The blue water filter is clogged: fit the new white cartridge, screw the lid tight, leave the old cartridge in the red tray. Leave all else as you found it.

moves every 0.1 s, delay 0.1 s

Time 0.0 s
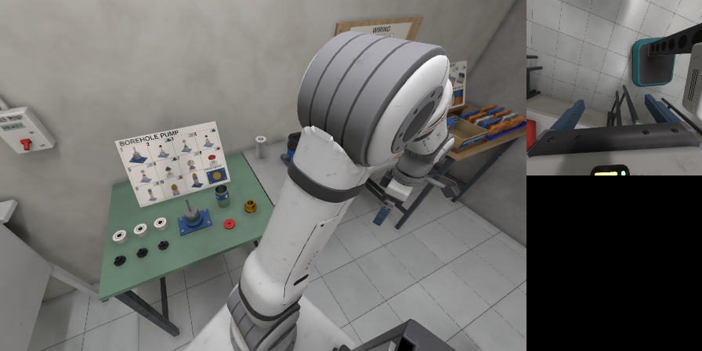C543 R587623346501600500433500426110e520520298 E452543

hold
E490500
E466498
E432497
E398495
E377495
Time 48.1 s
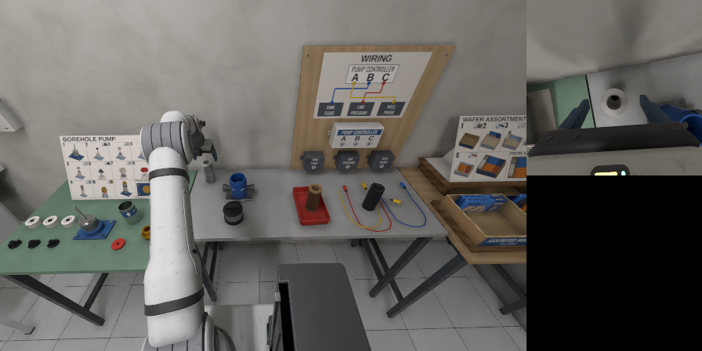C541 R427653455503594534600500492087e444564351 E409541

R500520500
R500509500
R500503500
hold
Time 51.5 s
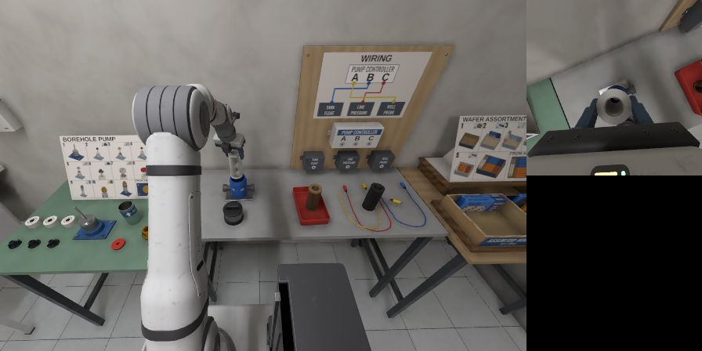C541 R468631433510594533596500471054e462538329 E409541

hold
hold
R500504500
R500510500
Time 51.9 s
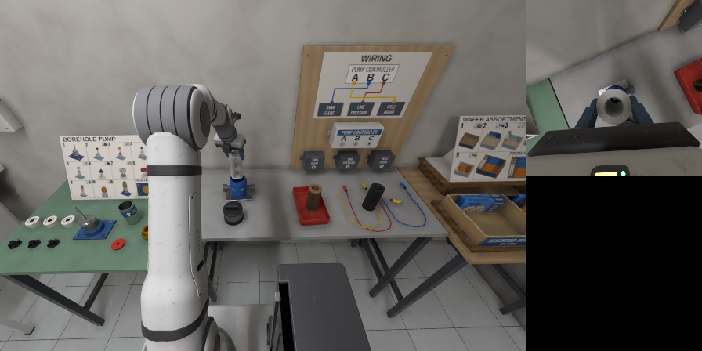C541 R468631433510594533596500471054e462538329 E409541

R500515500
R500518500
R500519500
R500520500
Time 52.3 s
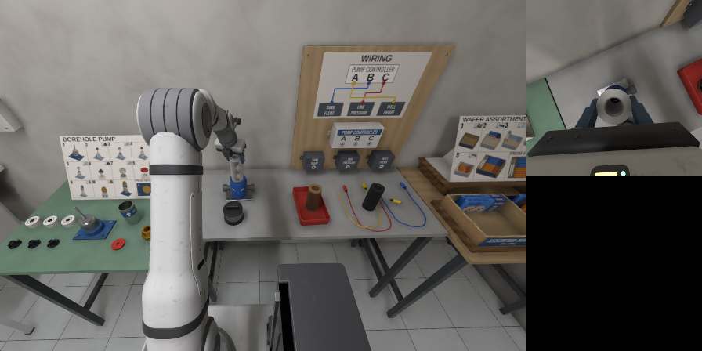C541 R468638433510594533596500471054e462539330 E409541

R500519500
R500519499
R500519499
R500519500
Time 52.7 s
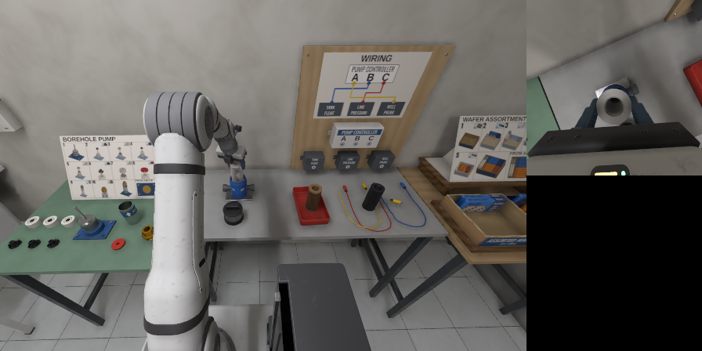C541 R468646432510594533596500471054e462542333 E409541

R500519500
R500519500
R500518500
R500515500
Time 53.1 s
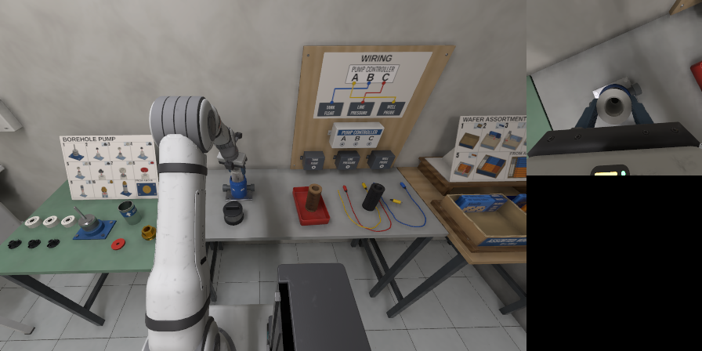C541 R468653433510594533596500471054e462545337 E409541

R500512499
R500508500500500500525
R500504500
hold
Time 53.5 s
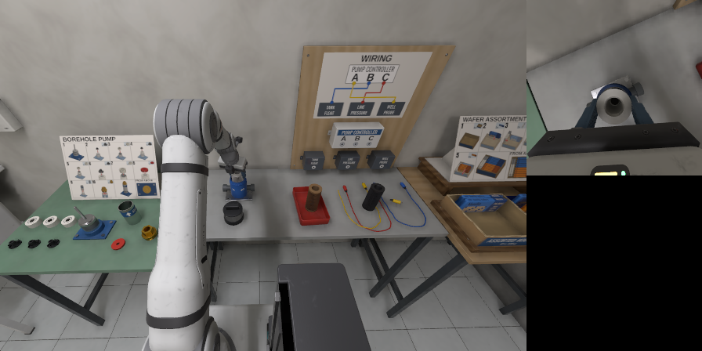C541 R468658433510594533596500471056e462547339 E409541

hold
hold
hold
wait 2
R500494500
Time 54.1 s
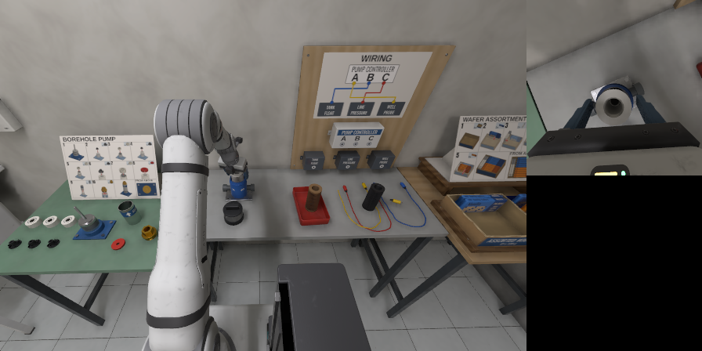C541 R468658433510594533596500471079e462547339 E409541

R500487499500500500506
R500474498498500500500
R499466494496500501513
R498468482493500502500
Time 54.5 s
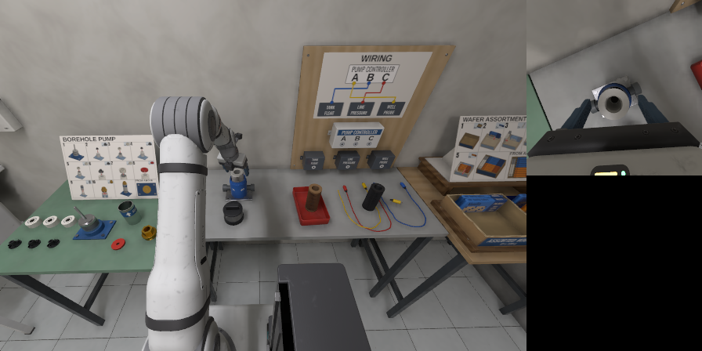C541 R468651432510594531596500471090e462545337 E409541

R497477468490500503505
R496491455489500504500
R496504447489500504505
R496515444489499503500
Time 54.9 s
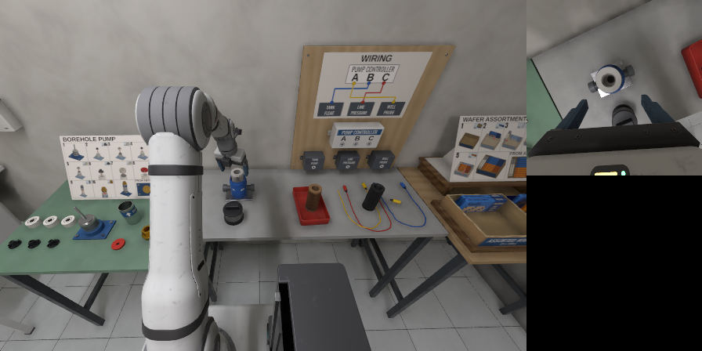C541 R467644418506598519596500471102e463538329 E409541

R496521447490499503506
R496528456490500503500
R497531466490500503500
R498527480492500502500
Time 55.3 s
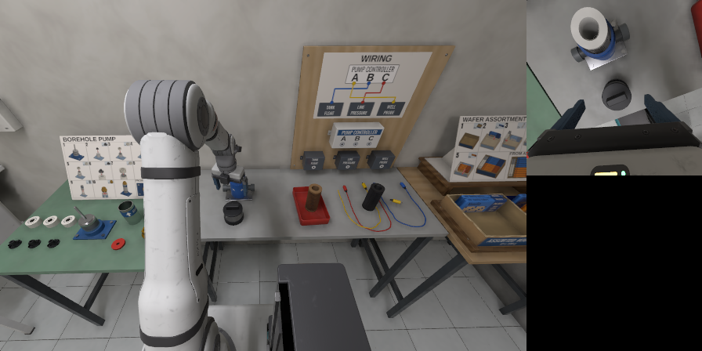C541 R465653399502600506596500471108e463534324 E409541

R499519491
R499510497498500500500
hold
hold
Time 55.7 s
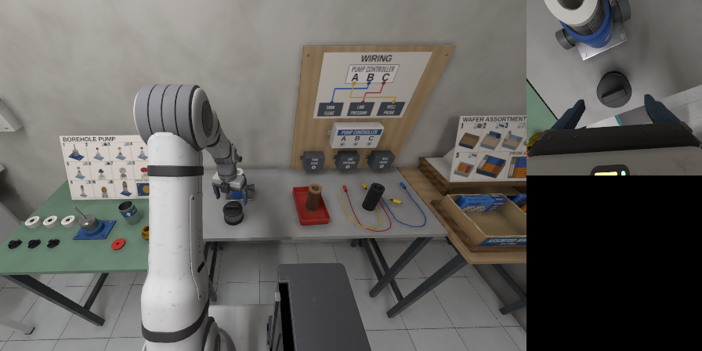C541 R465660395500600500596500472108e464537328 E409541

hold
R500504500
R500509500
R500518499
R500524499500500500493
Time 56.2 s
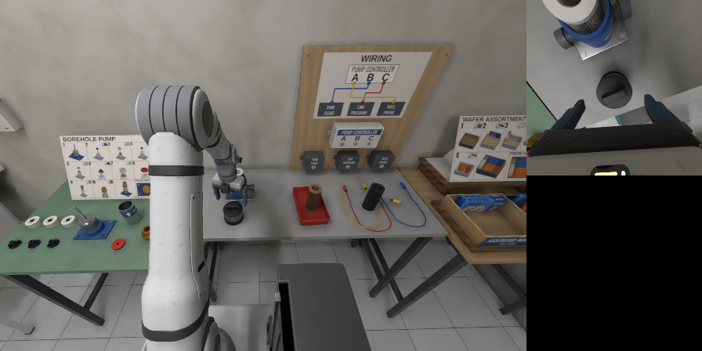C541 R465661395500600500596500472108e463538329 E409541

R500528499
R500528500500500500491
R500522500
R500514500
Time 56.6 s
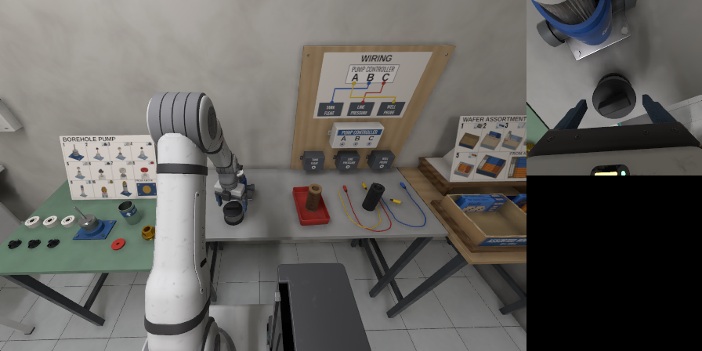C541 R465672395500600500596500472099e464543334 E409541

hold
R500501500
hold
R500500500500500500460
R500500500500500500460
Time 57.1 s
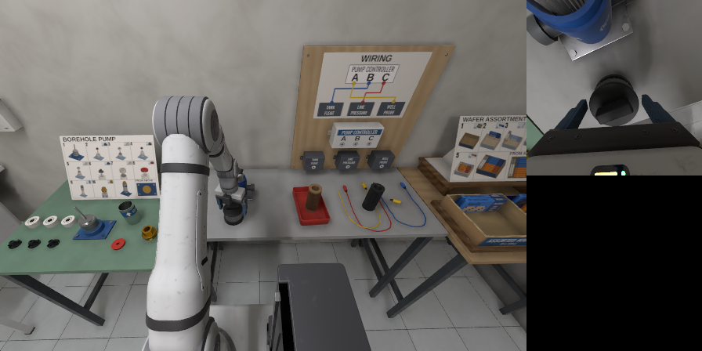C541 R465676395500600500596500472099e464545337 E409541

R500500500500500500460
R500500500500500500460
R500500500500500500460
R500500500500500500490
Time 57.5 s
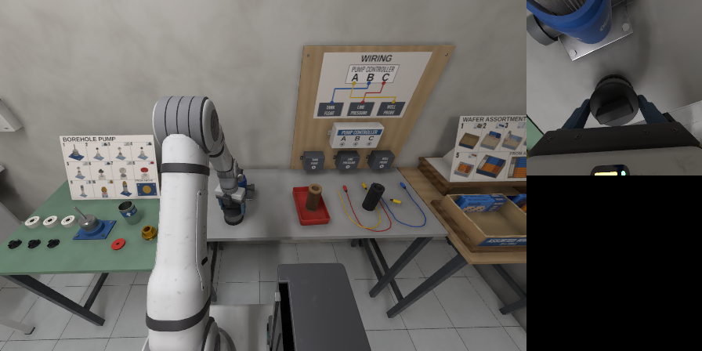C541 R465676395500600500596500472083e464545337 E409541

R500500500500500500490
R500500500500500500490
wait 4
R500495500
R500487500
R500474501
R500463501
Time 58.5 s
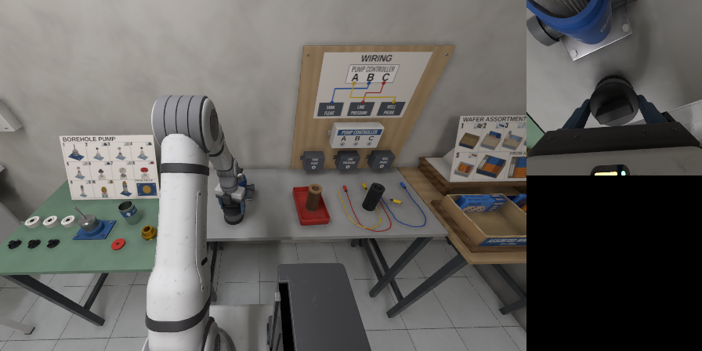C541 R465674395500600500596500472083e464544335 E409541

R500454504500499500500
R500449507
R501447512
R501449519500499500500
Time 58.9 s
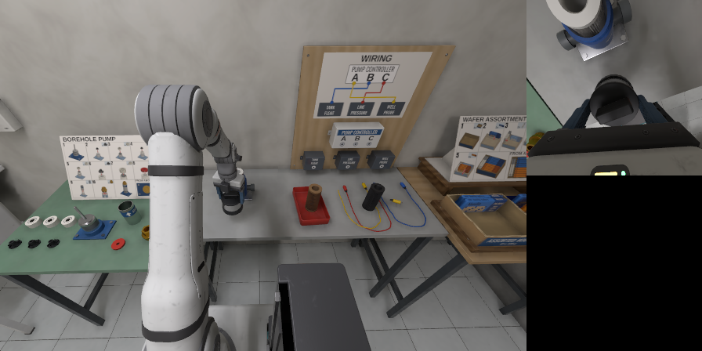C541 R465657396500600500596500472083e463536327 E409541

R502457529
R503466538500499500500
R504480547500499500500
R504491551
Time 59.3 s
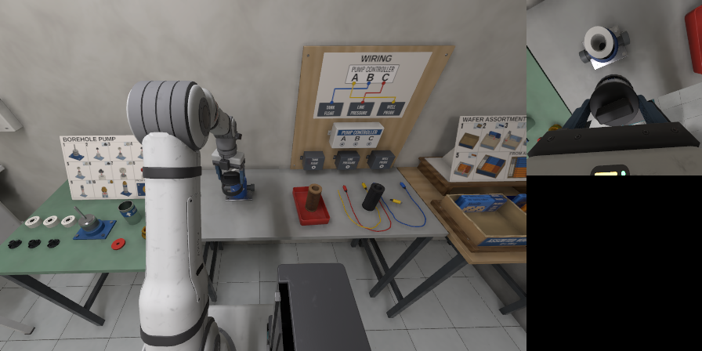C541 R466639407500600500596500474083e464535326 E409541

R504498550500499500500
R504499544
R503499531
R502500519
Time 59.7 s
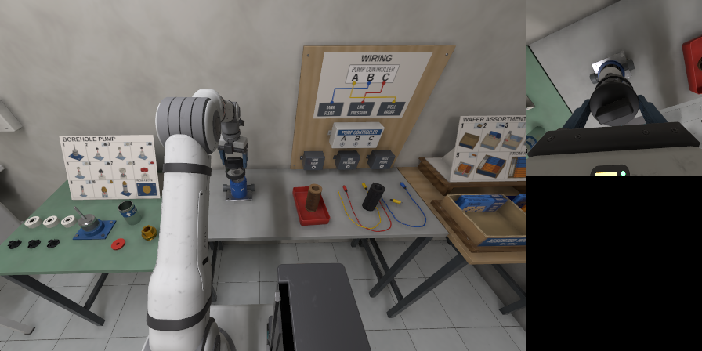C541 R467636426500600499597499475083e465547339 E409541

R500500509
hold
hold
hold
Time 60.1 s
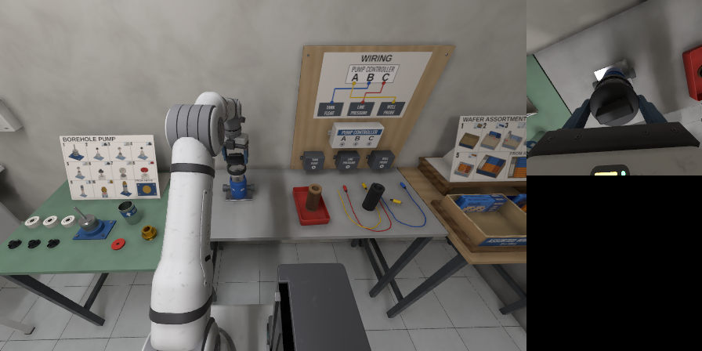C541 R468636431500600500597500475083e465551342 E409541

R500504500
R500510500
R500517500
R500520500
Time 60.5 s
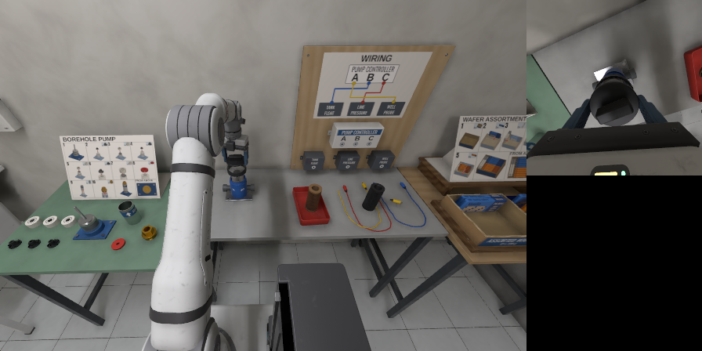C541 R468639431500600500597500475083e465551343 E409541

R500521500
R500520500
R500516500
R500513499
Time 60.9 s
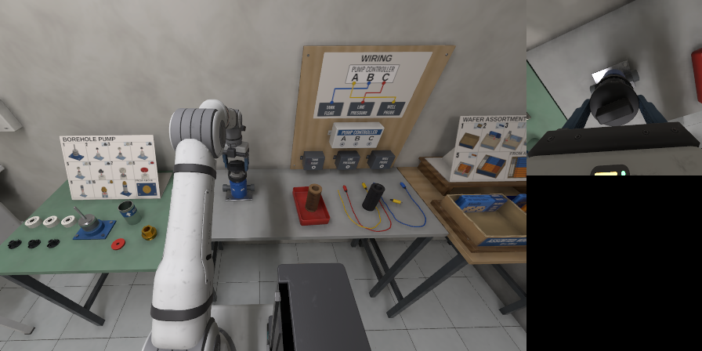C541 R468647432500600500597500475083e465554345 E409541

R500509500
R500507500
R500504500
hold
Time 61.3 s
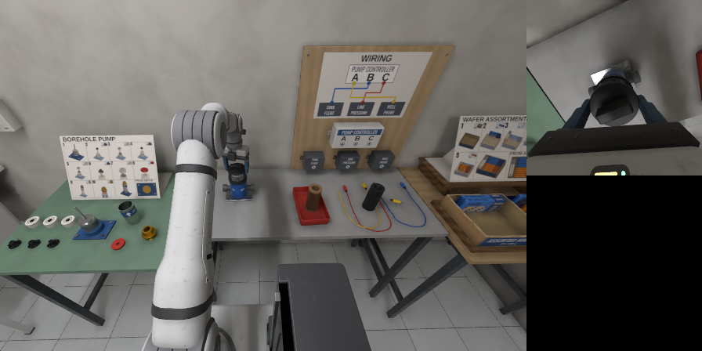C541 R468651432500600500597500475083e465555346 E409541

hold
R500502499500523500500
R500502499500546500500
R500502499500560500500
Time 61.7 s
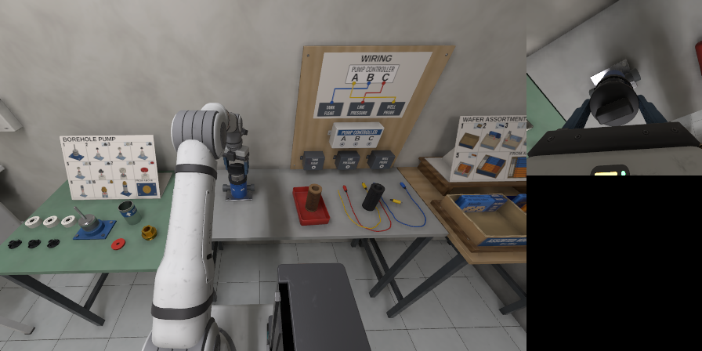C541 R468651432500600500590500457083e465555346 E409541

R500502499500561500500
R500502499500561500500
R500502499500561500500
R500502500500561500500
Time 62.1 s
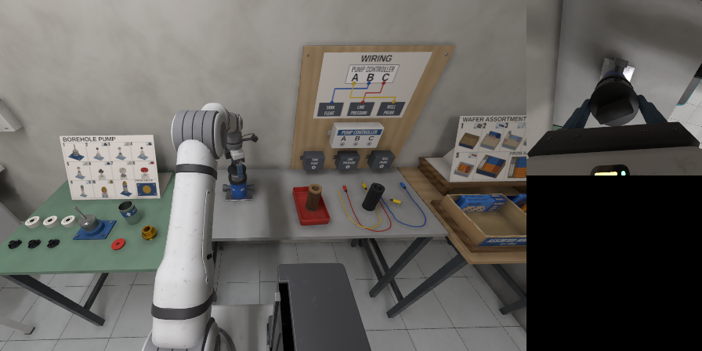C541 R468651432500600500530500404083e465555346 E409541

R500502500500561500500
R500502500500561500500
R500502500500562500500
R500502500500562500500
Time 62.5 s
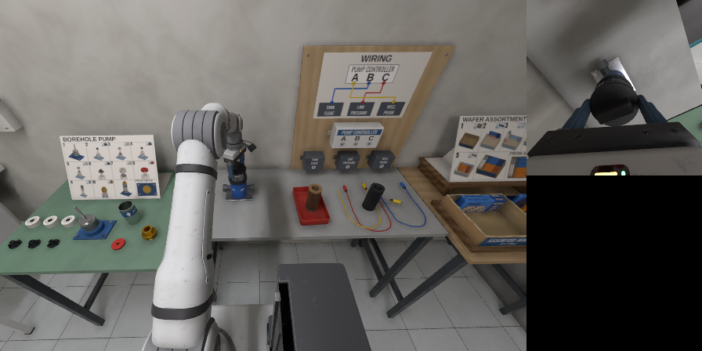C541 R468651432500600500449500414083e465555346 E409541

R500502500500561500500
R500502500500561500500
R500502500500561500500
R500502500500561500500
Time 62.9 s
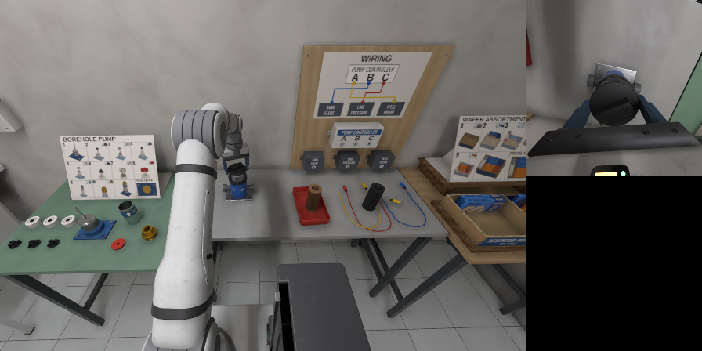C541 R468651431500600501402500480083e465555346 E409541

R500502500500561500500
R500502500499561500500
R500502500499561500500
R501502500500561500500
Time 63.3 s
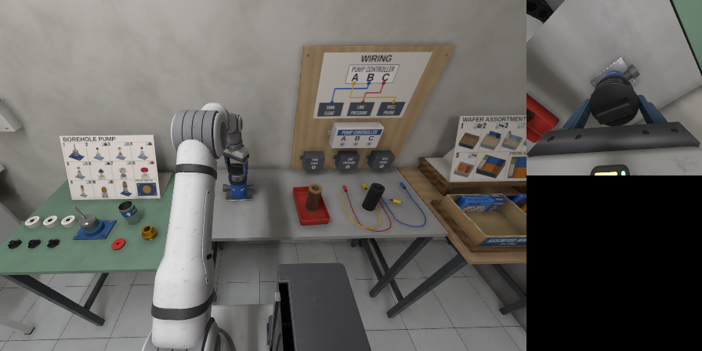C541 R467651432500600500419500559083e465555346 E409541

R501502500500562500500
R501502500500562500500
R501502500500561500500
R501502500500561500500
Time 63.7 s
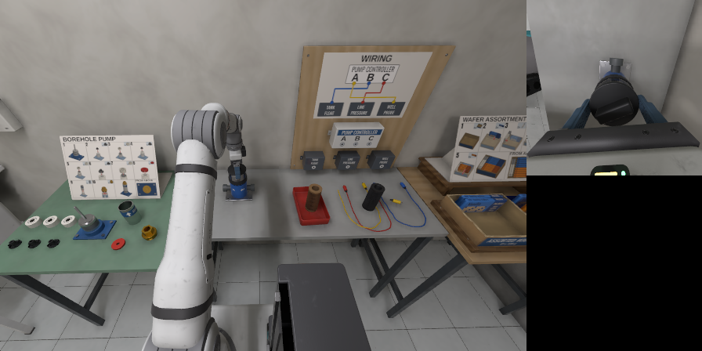C541 R468651432500600501490499600083e465555346 E409541

R501502500500561500500
R501502500500561500500
R501502499500561500500
R501502499500562500500
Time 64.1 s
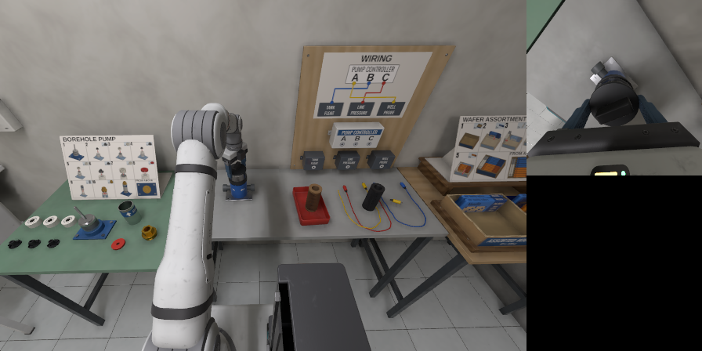C541 R468651432500600501567499574083e465555346 E409541

R501503499499558500510
R501502499499539500500
R500502499500513500500
R500501500500481501500
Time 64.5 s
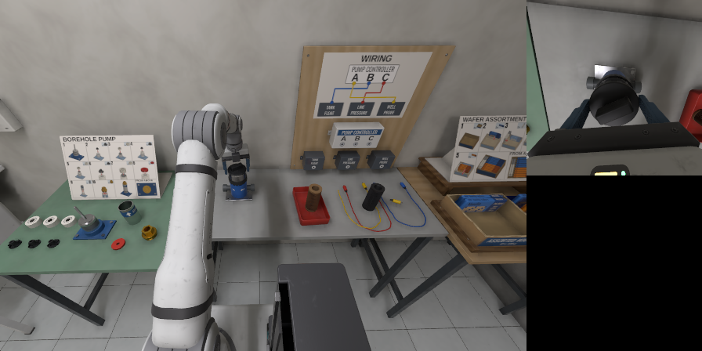C541 R468652431500600500598500518092e465556346 E409541

R500499500500456501500
R500500500500443500500
R500500500500440500500
R499499500500439500500
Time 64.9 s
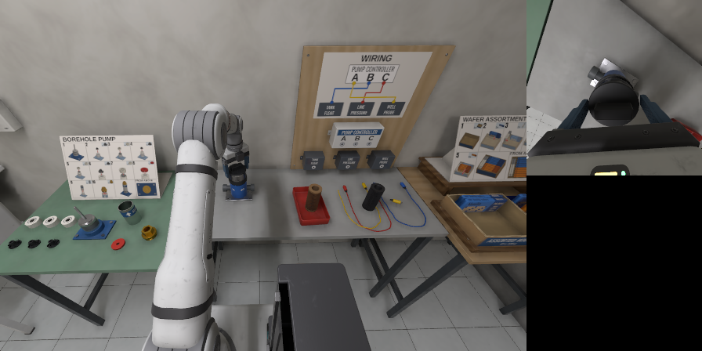C541 R468652431500600500571500570093e465556346 E409541

R500499500500439500500
R500499500500439500500
R500500500500440500500
R500500500500440501500
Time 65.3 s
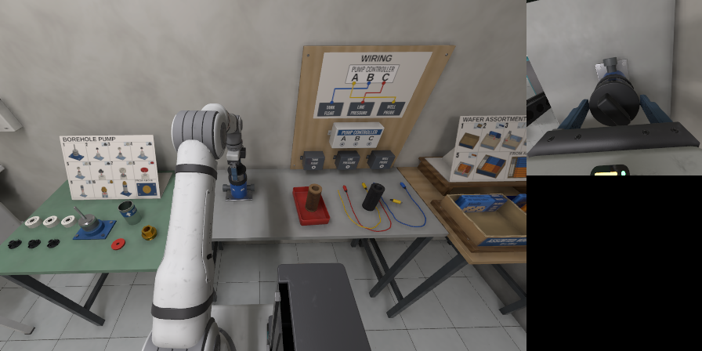C541 R468652431500600500495500600093e465555346 E409541

R500500500500440501500
R500499500500439500500
R500499500500439500500
R500500500500439500500
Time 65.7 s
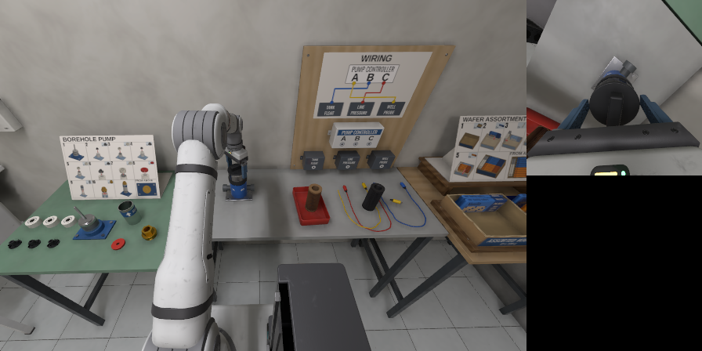C541 R468652431500600500423500564093e465555346 E409541

R500500500500440500500
R500500500500440500500
R500499500500440500500
R500500500500439500500
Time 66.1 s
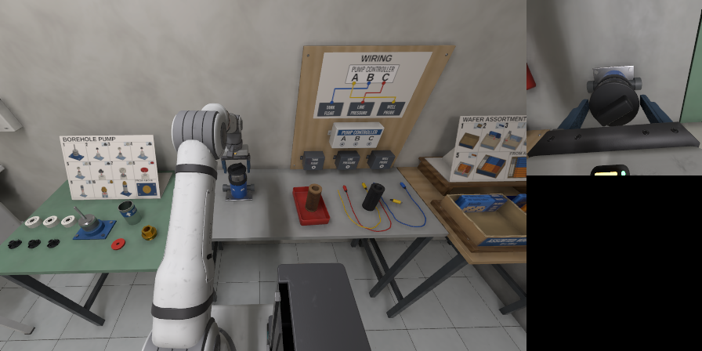C541 R468652432500600500401500486093e465556346 E409541

R500499500500443500460
R500500500500462500460
R500500500500487500460
R500500500500520500460
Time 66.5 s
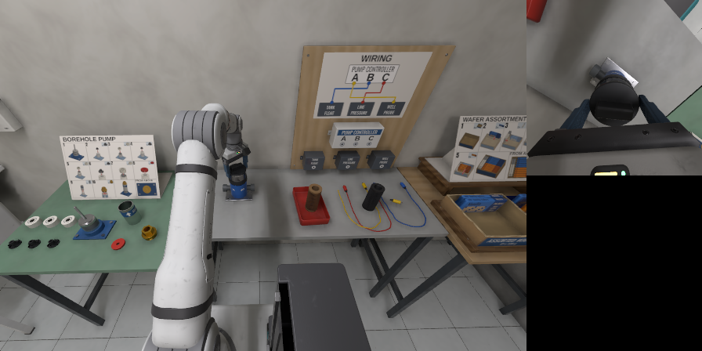C541 R468651431500600500430500429084e465556346 E409541

R500500500500545500490
R500500500500558500490
R500500500500561500490
R500500500500561500500
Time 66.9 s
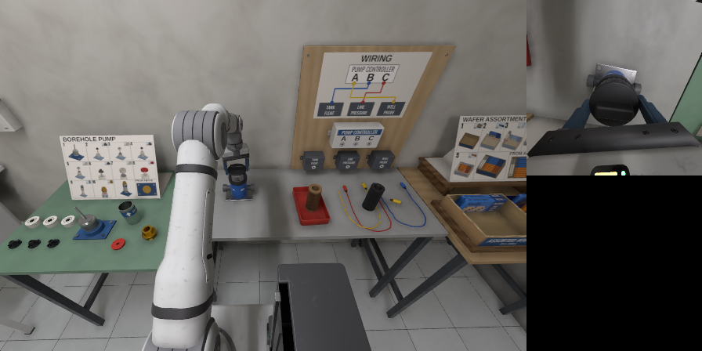C541 R468652431500600500402500481082e465556346 E409541

R500500500500560500500
R500500500500560500500
R500500500500561500500
R500500500500561500500
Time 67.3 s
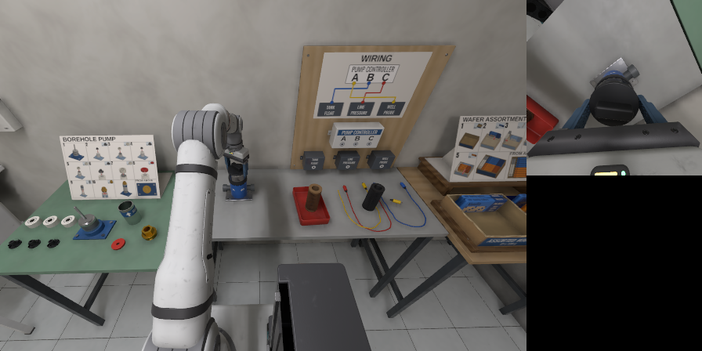C541 R468652431500600500420500560082e465555346 E409541

R500500500500560500500
R500500500499560500500
R500500500499561500500
R500500500499561500500
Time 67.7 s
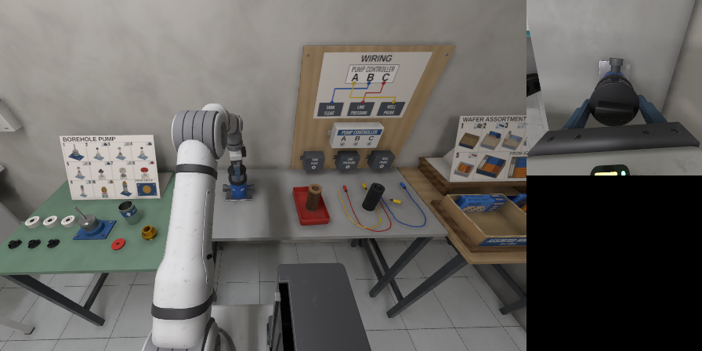C541 R468652432500600501491499600082e465555346 E409541

R500500500499560500500
R500500500499560500500
R500500500499561500500
R500500500499561500500
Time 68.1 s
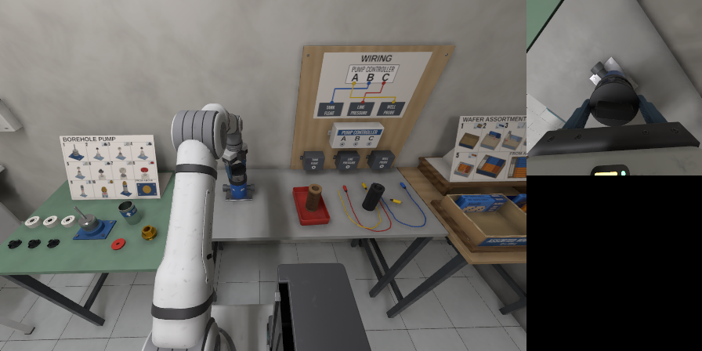C541 R468652432500600501568499574082e465555346 E409541

R500500500499557500510
R500500500499538500500
hold
R500500500500503501500
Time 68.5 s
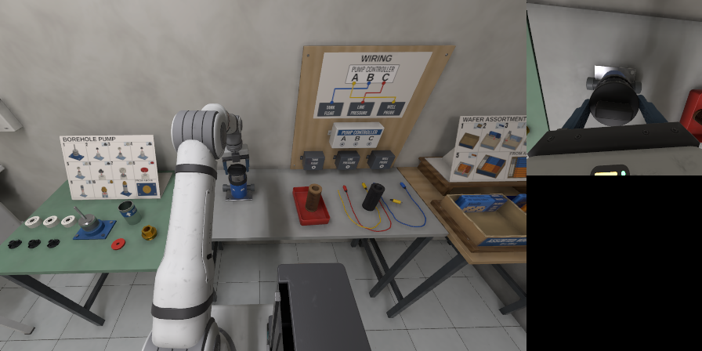C541 R468652432501600500598499518088e465555346 E409541

hold
R500499499500500500500
hold
R500500500
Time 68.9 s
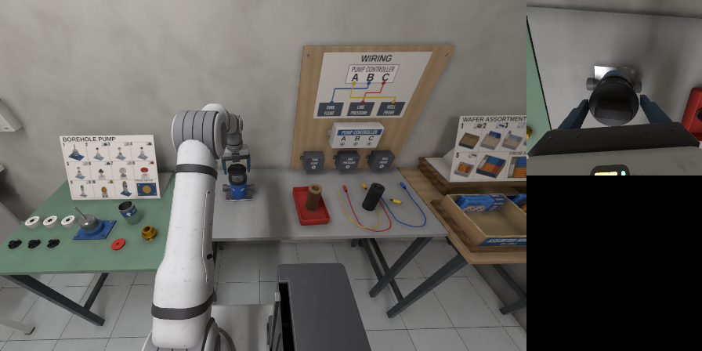C541 R468652431500600500599500517092e465555346 E409541

hold
hold
R500500500500477500500
R500500500500454500500
R500500500500440500500
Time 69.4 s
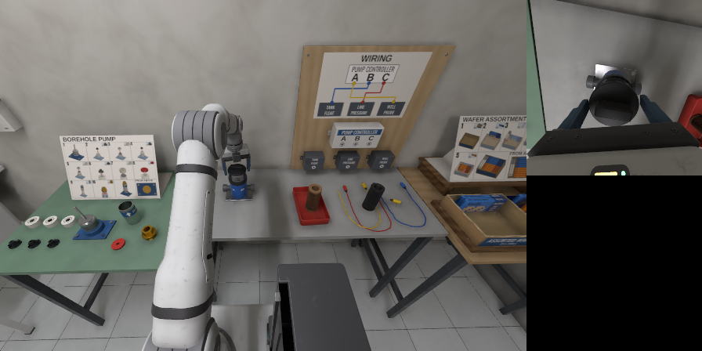C541 R468652431500600500593500536092e465556346 E409541

R500499500500440500500
R500499500500440500500
R500500500500440500500
R500500500500439500500
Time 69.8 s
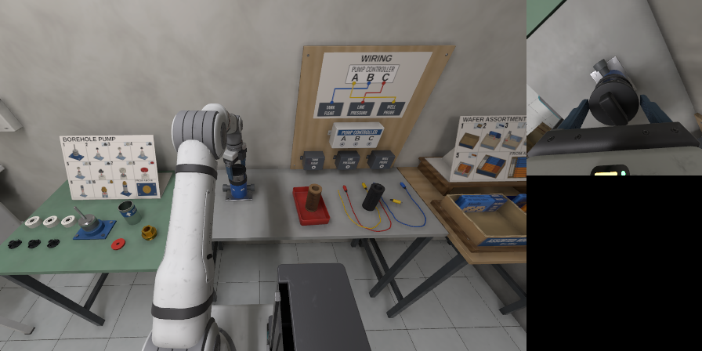C541 R468652432500600500537500593092e465555346 E409541

R500500500500439500500
R500499500500439501500
R500500500500440500500
R500500500500440500500
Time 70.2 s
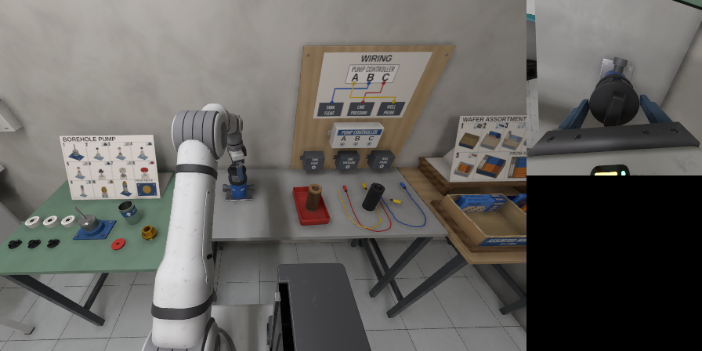C541 R468652432500600500455500589092e465555346 E409541

R499500499500440500500
R499500500500439500500
R500500500500439500500
R500500500500439500500
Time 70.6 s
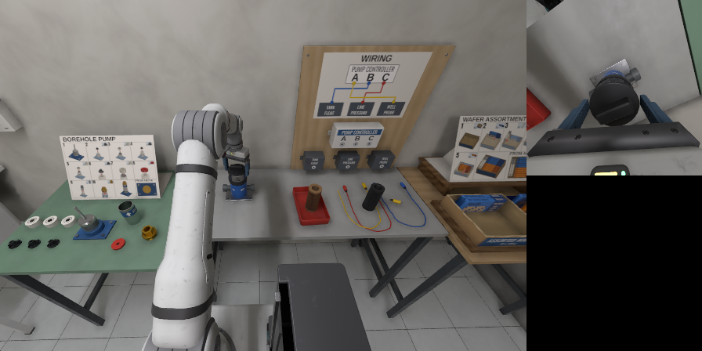C541 R468652432500600501404500527092e465555346 E409541

R500500500500440500500
R500500500500440500500
R500500500500440500500
R500499500500439500500
